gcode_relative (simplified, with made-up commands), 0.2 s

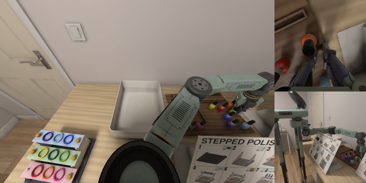R 585 -622 831, -1 -20 -98, -34 -92 19, 13. Base. Camera 236 4 1348, 69 3 -73, 5 -100 0

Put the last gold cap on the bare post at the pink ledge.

G91 G1 X0.0 Y0.1 Z3.7 A0.0 B0.0 C0.0 S0.0
